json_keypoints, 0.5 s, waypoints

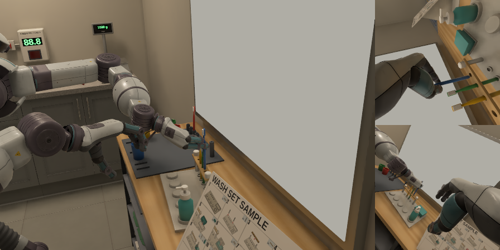R 567 -374 348, 39 25 -89, 76 46 46, 85, tips 21 5 153, 33 111 155, 9 111 154. L 848 -49 213, 88 23 -41, -26 96 -2, 0, tips 22 -45 153, 24 -69 155, 9 -56 79. Base. Camera 613 -1239 762, 14 92 -36, 98 -17 -5
{"right": {"points": [520.5, -403.5, 453.9, 527.3, -397.9, 323.1, 607.2, -349.2, 371.9], "thumb": [21.5, 4.9, 153.4], "index": [33.4, 110.6, 154.5], "middle": [8.6, 110.8, 154.1]}, "left": {"points": [741.6, -76.9, 262.1, 844.9, -39.3, 213.0, 850.2, -58.6, 213.4], "thumb": [22.2, -44.6, 152.7], "index": [24.5, -68.9, 155.4], "middle": [8.8, -56.1, 78.6]}, "base": [0.0, 0.0, 0.000]}

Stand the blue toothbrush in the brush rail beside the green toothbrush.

{"right": {"points": [520.5, -403.5, 453.7, 527.1, -398.1, 322.8, 607.4, -349.1, 371.8], "index": [33.5, 111.0, 154.6], "middle": [8.5, 111.6, 154.1]}, "left": {"points": [740.3, -74.8, 262.6, 843.5, -38.8, 211.9, 848.9, -58.6, 213.1], "thumb": [25.3, -60.7, 147.2], "index": [27.7, -51.4, 149.1], "middle": [8.9, -55.2, 79.4]}, "base": [0.4, 0.0, 0.000]}
